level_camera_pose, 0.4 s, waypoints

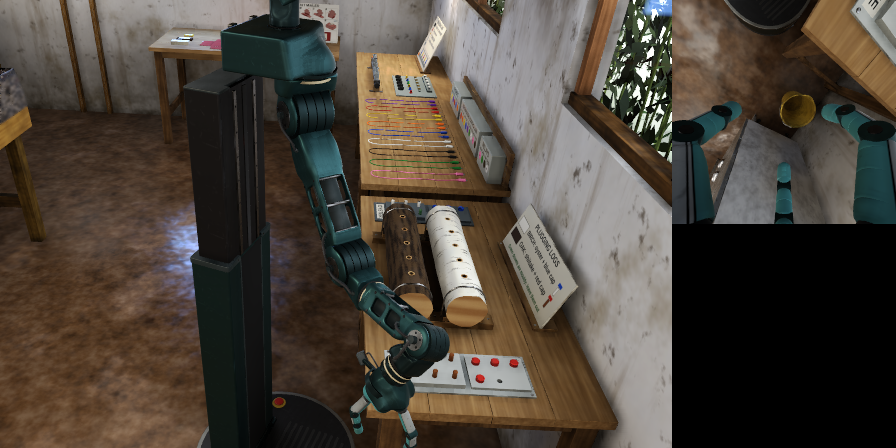R 155 944 780, 11 99 5, 99 -12 4, 103, tips 0 -64 153, 50 29 153, -50 29 153. Base. Camera 1063, 2 51 86, 100 -5 0
R539736445511599505599488504103t500500500i500500500m500500500 B500500500

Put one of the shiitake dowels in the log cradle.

R549736454516598511593481532071t500513500i484491493m516491493
